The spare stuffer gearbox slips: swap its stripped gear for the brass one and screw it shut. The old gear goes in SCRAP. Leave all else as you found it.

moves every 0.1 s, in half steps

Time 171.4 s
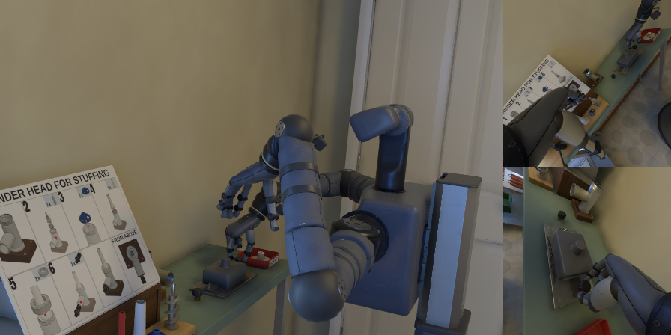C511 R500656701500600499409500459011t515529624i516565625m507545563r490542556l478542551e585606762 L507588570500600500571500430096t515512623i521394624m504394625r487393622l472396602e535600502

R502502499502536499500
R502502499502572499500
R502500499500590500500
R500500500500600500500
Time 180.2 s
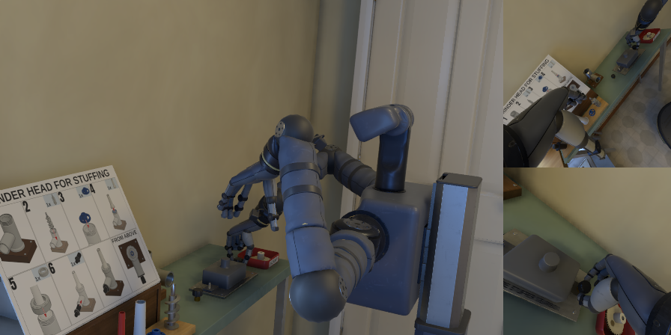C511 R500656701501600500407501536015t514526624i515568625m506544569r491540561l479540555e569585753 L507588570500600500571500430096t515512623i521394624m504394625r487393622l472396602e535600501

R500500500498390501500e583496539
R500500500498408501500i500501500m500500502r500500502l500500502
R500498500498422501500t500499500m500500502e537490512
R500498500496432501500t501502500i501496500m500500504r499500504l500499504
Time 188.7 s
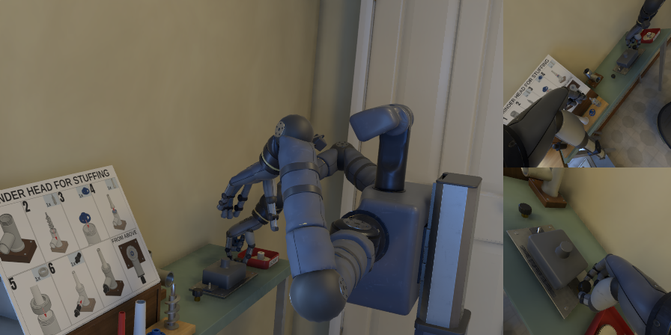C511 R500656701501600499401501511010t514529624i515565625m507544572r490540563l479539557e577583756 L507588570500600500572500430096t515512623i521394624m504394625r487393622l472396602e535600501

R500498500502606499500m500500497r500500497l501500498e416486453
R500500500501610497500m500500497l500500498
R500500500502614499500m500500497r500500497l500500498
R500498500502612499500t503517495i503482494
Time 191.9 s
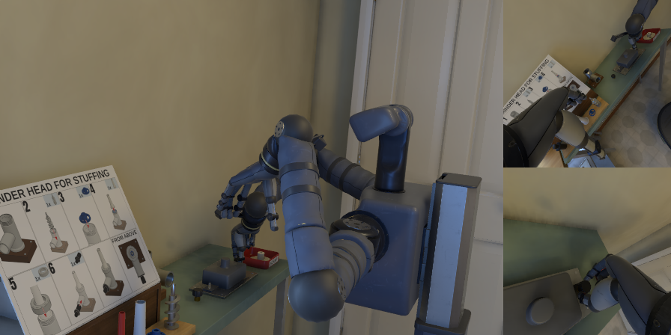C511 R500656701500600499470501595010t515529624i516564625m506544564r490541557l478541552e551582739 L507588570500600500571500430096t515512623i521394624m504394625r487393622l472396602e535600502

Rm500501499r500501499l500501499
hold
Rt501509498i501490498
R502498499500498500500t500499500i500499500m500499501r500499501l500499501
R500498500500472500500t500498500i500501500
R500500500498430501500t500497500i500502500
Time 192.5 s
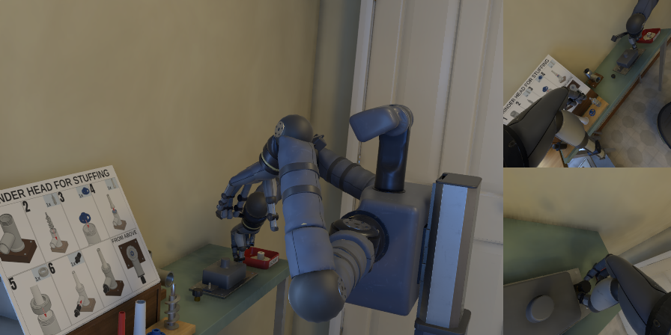C511 R500656701500600500463500593013t515527624i515566626m506544564r490541557l478541552e553581740 L507588570500600500572500430096t515512623i521394624m504394625r487393622l472396602e535600501

R502500499498398501500e573490558
R503500501498388501500
R503498501499388503500
R502500499499392503500m500500503r500500502l501500502
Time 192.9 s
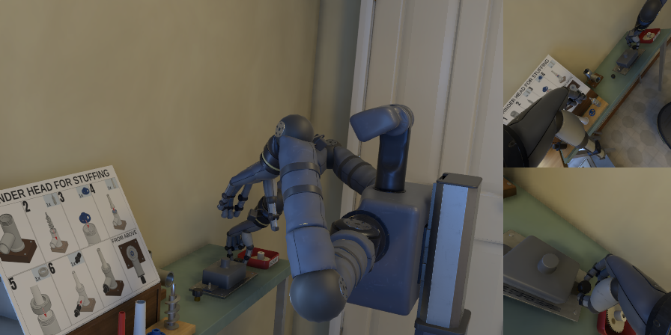C511 R500656701501600499408501540015t515526624i516568626m506544564r490541557l478541552e570581752 L507588570500600500571500430096t515512623i521394624m504394625r487393622l472396602e535600501

R500500500500402500500m500500504r500500503e568498532
R501500502500418500500e546482515
R500500500498430501500m500500502r500500502l500500502
R500500500496438501500t500501500i499497499m500500507r500499506l500498506
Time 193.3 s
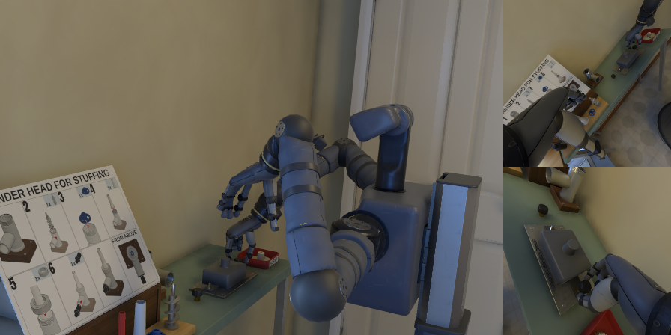C511 R500656701501600500402501478015t515526624i516568626m506543568r490541560l479541554e580579756 L507588570500600500572500430096t515512623i521394624m504394625r487393622l472396602e535600501

R498498501497458503500t500504501i499495500
Rt500504500i500496500
R500502500502516499500t500501500i500499500
R500502500501546497500t501508497i502492497m500500499r500501499l501501499
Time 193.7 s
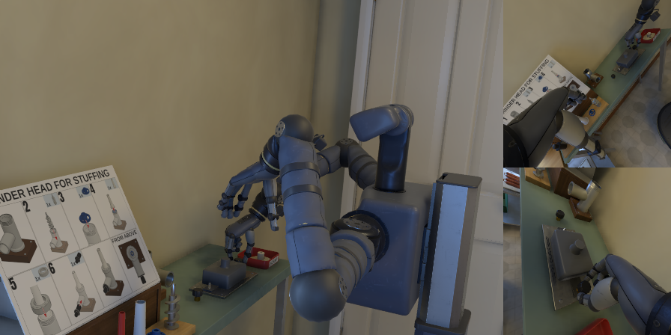C511 R500656701500600500406500465013t515527625i515566626m506543574r490540566l478539560e581579757 L507588570500600500571500430096t515512623i521394624m504394625r487393622l472396602e535600501

R500502500499562498500t502515496i503485495m500500497r500500497l501500497
R500500500500572500500t503519494i503481493
R500498500502588499500m500500497r500500497l501500497
R500500500502600499500i502481494m500500497r500500497l501500497
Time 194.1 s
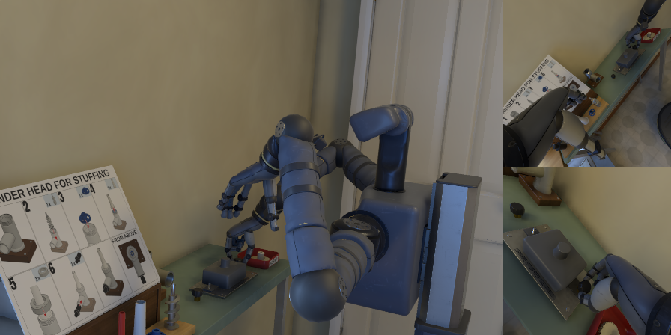C511 R500656701501600499402501518010t515529624i516564625m506543571r491540563l479539557e575580754 L507588570500600500572500430096t515512623i521394624m504394625r487393622l472396602e535600501

R500500500503608501500m500500497
R500498500502612499500m500500497r500500497l500500498e408494437
R500498500502614499500
R502498499502602499500t502513497i502487496m500500498l500500499
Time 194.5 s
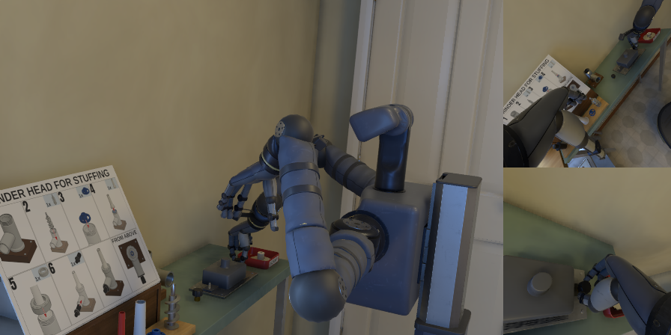C511 R500656701500600499445501584011t515528624i515564625m507544568r491540559l479539554e557580743 L507588570500600500571500430096t515512623i521394624m504394625r487393622l472396602e535600501

R502498499501560497500t501504499i501496499m500500501r500500501
R502500499501510497500t500499500i500501500l500500501
R502500499500452500500t500498500i500502500
R502500499500408500500t500498500i500502500e561486550
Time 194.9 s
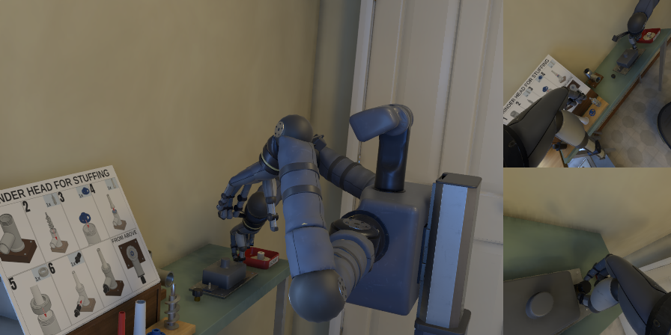C511 R500656701500600500455500589013t515527624i515567626m507544568r491540560l479539554e554580741 L507588570500600500571500430096t515512623i521394624m504394625r487393622l472396602e535600501

R503500501498390501500l501500500
R502498499498388501500
R500498500498390501500i500501500m500500501r500500501l501500501
R500500500500394500500l500500501e577502539
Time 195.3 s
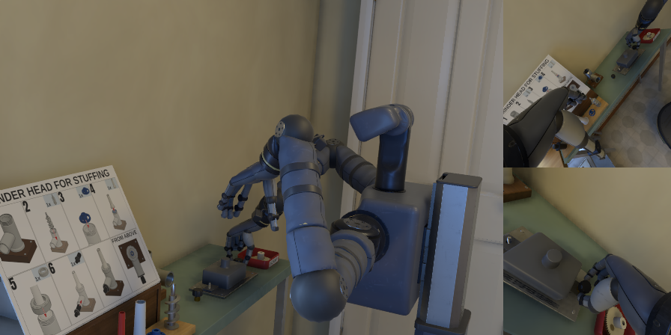C511 R500656701501600500404501529015t515526624i516568626m507544569r491540561l479539555e572581753 L507588570500600500571500430096t515512623i521394624m504394625r487393622l472396602e535600501

R500500500499410503500m500500502r500500501e557486521
R500498500499428503500i499500500m500500502r500500502l500500502
R500498500498436501500t500499500m500500502
R499498503498448501500t501504501i500495500m500500504r499500504l500500504
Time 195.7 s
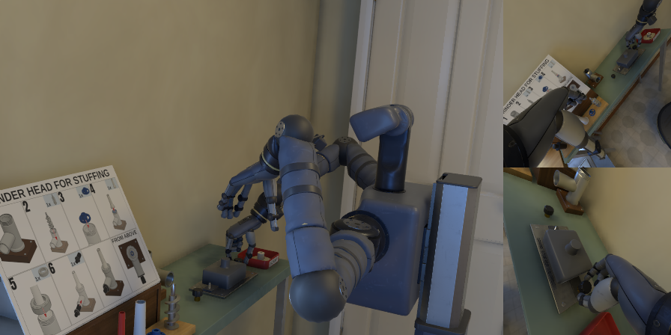C511 R500656701501600501403501477016t515526624i515569626m507543571r491540562l479539556e580578756 L507588570500600500572500430096t515512623i521394624m504394625r487393622l472396602e535600501

R497498503498472501500i500495500
R500502500498502501500t500504500
R501502497500536500500t500506498i501493498r500501500e498522507
R502502499502558499500t501513496i502487496m500500497r500500498l500500498
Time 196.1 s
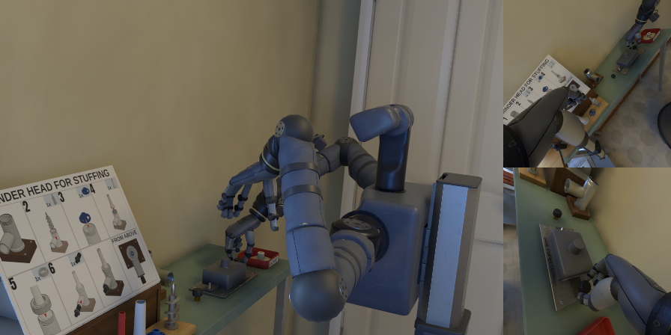C511 R500656701501600500404501471012t514528625i515565626m507543574r490540566l479539560e581580757 L507588570500600500571500430096t515512623i521394624m504394625r487393622l472396602e535600501

R500500500500568500500t503514496i502485495r500500497l501500497
R500500500500582500500t504517495i503482494m500500497r500500497
R500500500500596500500t503518494i503481493m500500497r500500497l501501497
R500500500502604499500m500500497r500500497
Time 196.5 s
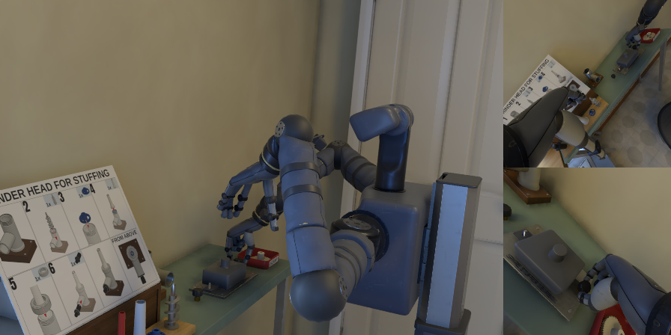C511 R500656701501600499402501520010t514529624i516565625m507544571r490540563l479539557e573582754 L507588570500600500572500430096t515512623i521394624m504394625r487393622l472396602e535600501

R499498498502610499500m500500497l500500498
R499498498502614499500m500500497r500500497l500500498e406494433
R500498500502612499500t503516495i502483494
R502498499503580497500t502508498i501493498m500500499r500500499
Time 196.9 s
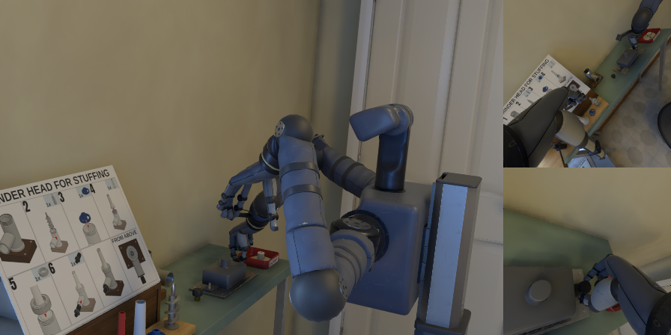C511 R500657701499600499456501590011t514529624i516564625m507544567r490540559l479540554e555582742 L507588570500600500571500430096t515512623i521394624m504394625r487393622l472396602e535599501

R501498497501532497500t501500500i500501500m500500502r500500502l500500501
R502498499500472500500t500498500i501502500r500500502
R500498500500422500500t500497500i500502500
R501498502500396500500
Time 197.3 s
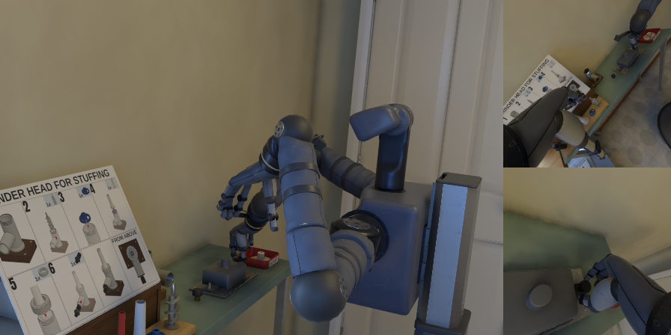C511 R500656701500600499445501584014t515527624i516568625m507544569r490540561l478540555e557581743 L507588570500600500571500430096t515512623i521394624m504394625r487393622l472396602e536599501

R502500499500388500500e587500561
R502502499498388501500
R500500500498392501500m500500502r500500502l500500502
R501498502499404503500e570494531
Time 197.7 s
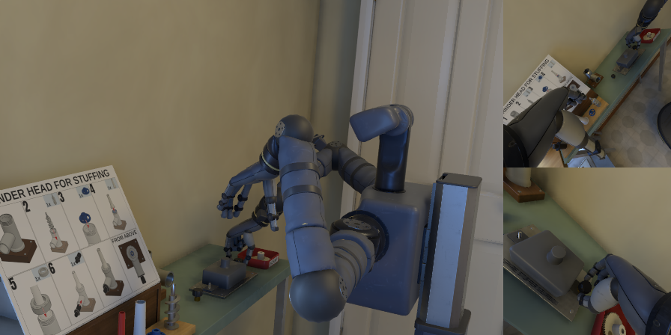C511 R500657701501600500402501518015t514526624i516568625m507544569r490540561l478540555e574583755 L507588570500600500572500430096t515512623i521394624m504394625r487393622l472396602e535600501

R501500502499420503500m500499503r500500502l501499502
R500498500498430501500t501499500i500501500m499500502r500500502l501499502
R500500500498440501500t501503500i500497500m499500504r500501504l500500503
R499498503498464501500i500496500e509494501
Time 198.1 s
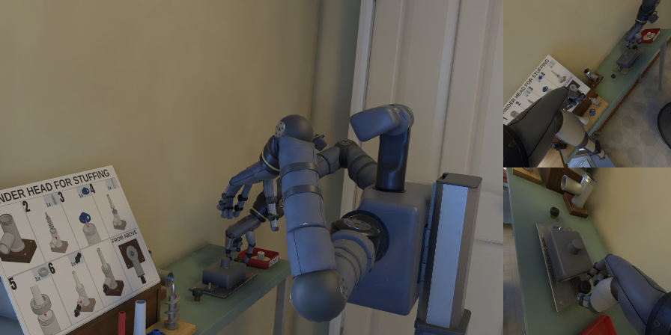C511 R500656701501600500406501465015t515526624i515567625m506543572r490540564l479539558e581581757 L507588570500600500571500430096t515512623i521394624m504394625r487393622l472396602e535600501

R500500500498492501500i500496500
R499500498500528500500t500499500i500499500e496504500
R501500497502554499500t501507498i501493498m500500499r500500499l501500499
R500500500500566500500t502515496i502486495m500500497r500500497l501500497
